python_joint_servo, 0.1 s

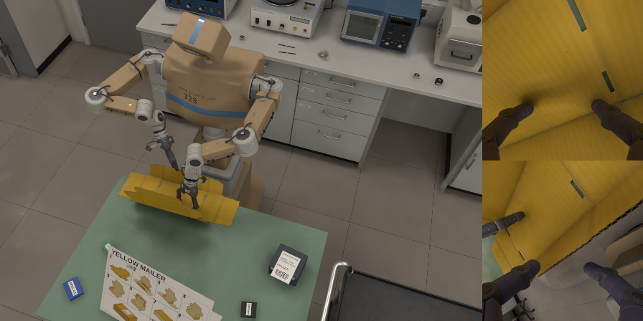R joints 85 30 -99 136 -57 -40 -44, 326 -66 926, 37 47 -80, -56 -57 -60, 49, tips 0 -34 147, 0 32 147. L joints 90 2 -103 72 -65 -7 42, 476 51 879, 23 -13 -96, 46 89 -1, 65, tips 0 41 146, 0 -41 147. Torso joints 517. Base. Camera 1348 585 2506, -58 -19 -79, -32 95 1
right.servo_j([1.486, 0.525, -1.730, 2.368, -1.002, -0.694, -0.769])
right.gripper.move(0.049)
right.move_thumb(0.000, -0.034, 0.147)
right.move_index(0.000, 0.032, 0.147)
left.servo_j([1.572, 0.039, -1.804, 1.255, -1.140, -0.125, 0.742])
left.gripper.move(0.065)
left.move_thumb(0.000, 0.041, 0.146)
left.move_index(0.000, -0.041, 0.147)
torso.move(0.517)
base.move(0.000, 0.000, 0.000)

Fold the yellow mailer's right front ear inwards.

right.servo_j([1.453, 0.661, -1.683, 2.367, -0.916, -0.571, -0.789])
right.gripper.move(0.066)
right.move_thumb(0.000, -0.041, 0.146)
right.move_index(0.000, 0.041, 0.147)
left.servo_j([1.559, 0.029, -1.817, 1.243, -1.134, -0.128, 0.731])
left.gripper.move(0.070)
left.move_index(0.000, -0.045, 0.148)
